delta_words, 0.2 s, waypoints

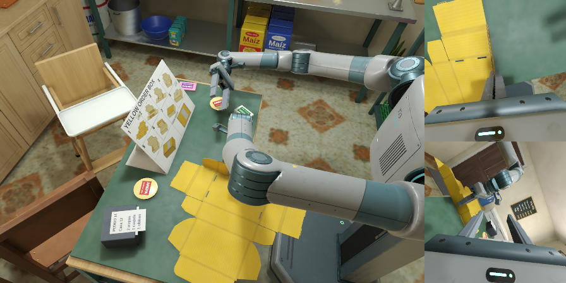R 43 777 805, -12 1 -99, -55 -83 6, 70. L 96 953 595, -4 100 -8, 40 9 91, 3. Base. Camera 1004, 2 79 61, 100 -2 0

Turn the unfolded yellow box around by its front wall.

R left 1 up 1 near 2 tipaway 0 L right 21 up 13 away 7 cw 14 close 2 B500500500
